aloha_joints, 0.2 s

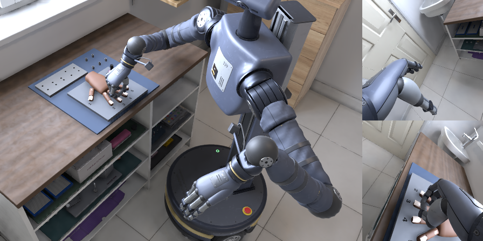R joints 23 45 -27 130 43 -84 24, 457 -184 46, 0 1 -100, 91 41 1, 0, tips 16 42 106, 19 51 107, 7 45 63, -10 43 56, -22 42 51. L joints -27 67 67 127 83 -97 16, 351 458 232, 0 0 -100, -100 0 0, 96, tips 15 12 123, 21 -106 124, 4 -106 125, -13 -107 122, -28 -104 102. Torso joints 579. Base. Camera 622 866 1032, -27 -63 -73, -95 31 8
[-0.467, 1.172, 1.174, 2.213, 1.450, -1.697, 0.271, 1.00, 0.015, 0.012, 0.123, 0.021, -0.106, 0.124, 0.004, -0.106, 0.125, -0.013, -0.107, 0.122, -0.028, -0.104, 0.102, 0.409, 0.785, -0.469, 2.266, 0.744, -1.461, 0.427, 0.00, 0.016, 0.042, 0.106, 0.019, 0.051, 0.107, 0.007, 0.045, 0.063, -0.010, 0.043, 0.056, -0.022, 0.042, 0.051, 0.579, 0.000, 0.000, 0.000]

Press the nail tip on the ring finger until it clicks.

[-0.467, 1.172, 1.173, 2.213, 1.450, -1.697, 0.271, 1.00, 0.015, 0.012, 0.123, 0.021, -0.106, 0.124, 0.004, -0.106, 0.125, -0.013, -0.107, 0.122, -0.028, -0.104, 0.102, 0.387, 0.859, -0.428, 2.264, 0.892, -1.387, 0.280, 0.00, 0.021, 0.060, 0.093, 0.024, 0.034, 0.095, 0.007, 0.045, 0.063, -0.010, 0.043, 0.056, -0.021, 0.041, 0.052, 0.579, 0.000, 0.000, 0.000]
